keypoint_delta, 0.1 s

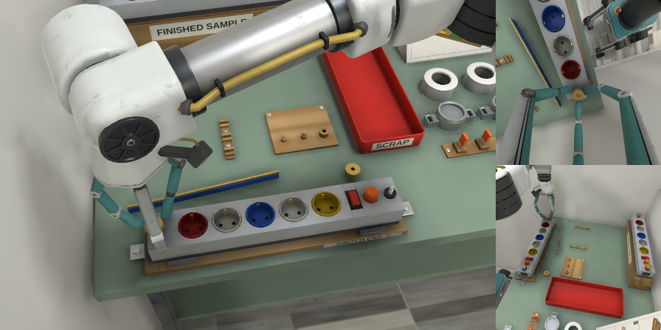R -140 572 324, 0 100 0, -61 0 -79, 31, tips 0 -22 199, 19 11 200, -19 11 199. Camera 645, -2 80 59, 100 2 0

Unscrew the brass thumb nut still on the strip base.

R500500500521500476479500523t500501500i500499500m501499500
